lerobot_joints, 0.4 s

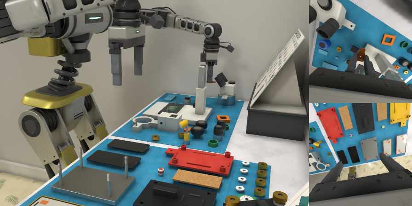R joints 94 68 -77 114 -81 105 -133, 380 -300 1037, 0 0 -100, 0 -100 0, 110. L joints 82 67 -91 92 87 -82 40, 451 383 889, 0 0 -100, 25 -97 0, 21. Torso joints 403. Base. Camera 723 -1021 1211, -34 89 -30, 93 36 1
{"right_j1.pos": 94.0, "right_j2.pos": 68.2, "right_j3.pos": -76.9, "right_j4.pos": 114.4, "right_j5.pos": -81.5, "right_j6.pos": 104.6, "right_j7.pos": -132.5, "right_grip.pos": 100, "left_j1.pos": 82.3, "left_j2.pos": 66.6, "left_j3.pos": -90.8, "left_j4.pos": 91.9, "left_j5.pos": 86.5, "left_j6.pos": -82.5, "left_j7.pos": 40.3, "left_grip.pos": 19, "t1.pos": 402.7, "forward.pos": 0.0, "left.pos": 0.0, "turn_left.pos": 0.0}

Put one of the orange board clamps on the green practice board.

{"right_j1.pos": 94.0, "right_j2.pos": 68.2, "right_j3.pos": -76.9, "right_j4.pos": 114.4, "right_j5.pos": -81.4, "right_j6.pos": 104.7, "right_j7.pos": -132.5, "right_grip.pos": 100, "left_j1.pos": 82.7, "left_j2.pos": 72.2, "left_j3.pos": -94.2, "left_j4.pos": 104.8, "left_j5.pos": 85.0, "left_j6.pos": -80.2, "left_j7.pos": 4.6, "left_grip.pos": 14, "t1.pos": 402.4, "forward.pos": -0.1, "left.pos": 0.1, "turn_left.pos": 0.0}
